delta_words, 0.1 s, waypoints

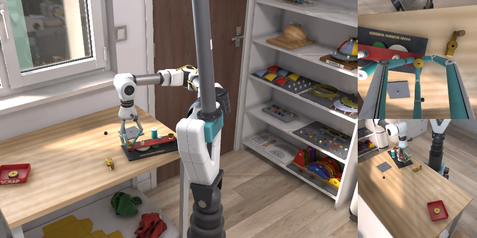R -228 1016 1588, -1 100 -1, -100 -1 -4, 23, tips 0 -16 199, 18 9 199, -14 10 199. Base. Camera 1854, 0 49 87, 100 -1 0

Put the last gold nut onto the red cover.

R left 1 down 1 near 3 cw 58 close 14t500509497i483492494m514494495 B500501500
